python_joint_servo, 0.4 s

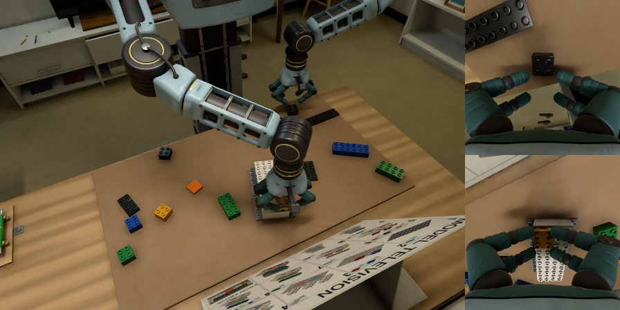R joints 70 10 -91 54 -104 75 -25, 552 -61 48, 0 0 -100, -31 -95 0, 20, tips 19 -18 109, 19 18 109, -19 18 109, -19 -18 109. L joints 67 53 -119 140 -137 73 -8, 219 155 34, 0 0 -100, -28 -96 0, 33, tips 19 25 109, 19 -25 109, -19 -25 109, -19 25 109. Torso joints 739. Base. Camera 879 -294 682, -62 22 -75, 39 92 -5
right.servo_j([1.223, 0.171, -1.583, 0.948, -1.815, 1.312, -0.444])
right.gripper.move(0.020)
right.move_thumb(0.019, -0.018, 0.109)
right.move_index(0.019, 0.018, 0.109)
right.move_middle(-0.019, 0.018, 0.109)
right.move_ring(-0.019, -0.018, 0.109)
left.servo_j([1.172, 0.925, -2.079, 2.438, -2.392, 1.278, -0.145])
left.gripper.move(0.033)
left.move_thumb(0.019, 0.025, 0.109)
left.move_index(0.019, -0.025, 0.109)
left.move_middle(-0.019, -0.025, 0.109)
left.move_ring(-0.019, 0.025, 0.109)
torso.move(0.739)
base.move(0.000, 0.000, 0.000)

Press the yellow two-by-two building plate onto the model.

right.servo_j([1.218, 0.174, -1.584, 0.950, -1.816, 1.307, -0.445])
right.gripper.move(0.005)
right.move_thumb(0.019, -0.009, 0.103)
right.move_index(0.019, 0.005, 0.100)
right.move_middle(-0.019, 0.005, 0.100)
right.move_ring(-0.019, -0.006, 0.101)
left.gripper.move(0.032)
left.move_thumb(0.019, 0.024, 0.109)
left.move_middle(-0.019, -0.026, 0.110)
left.move_ring(-0.019, 0.025, 0.110)
